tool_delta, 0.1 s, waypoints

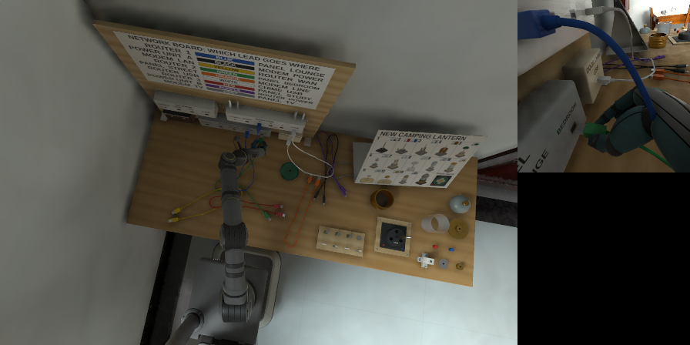R 24 1278 385, 15 64 75, 95 11 -28, 5, tips 11 26 104, 14 49 105, 6 38 52. Base. Camera 1356, 1 98 19, 100 -1 0

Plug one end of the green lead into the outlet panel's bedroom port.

R502499501500500500495t501510497i501491497m500500501 B500500500
